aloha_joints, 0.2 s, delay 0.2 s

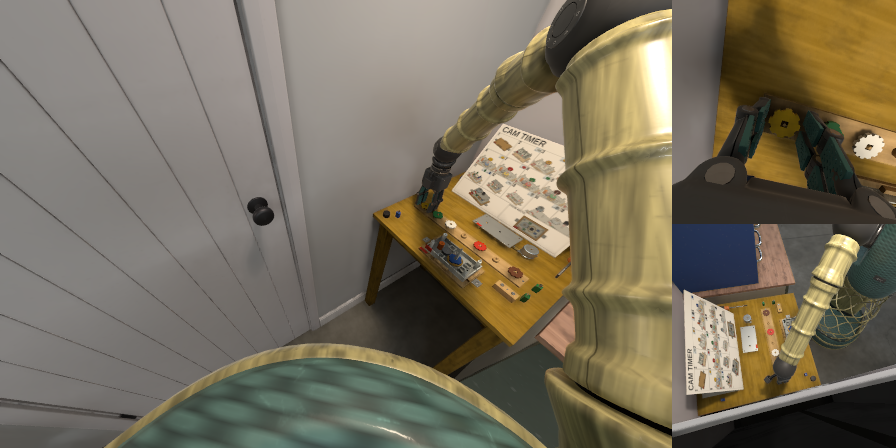R joints 127 1 1 84 -3 -43 50, 863 -224 832, 0 0 -100, -75 -66 0, 46. Torso joints 563. Camera 130 14 1413, 69 12 -72, 17 -98 0
[2.208, 0.025, 0.026, 1.460, -0.051, -0.748, 0.877, 0.41, 0.563]

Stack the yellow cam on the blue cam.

[2.208, 0.025, 0.026, 1.462, -0.051, -0.747, 0.878, 0.28, 0.563]
